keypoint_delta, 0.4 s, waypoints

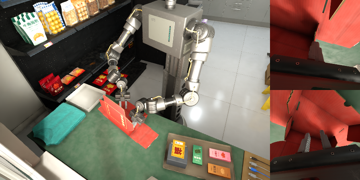R -149 963 829, -4 96 -29, 100 5 0, 30. L -72 991 666, -34 92 -20, 73 13 -68, 0. Base. Camera 1073, -4 69 73, 100 6 0

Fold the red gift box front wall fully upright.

R481484554492495491470513549 L500503499501500500501500500
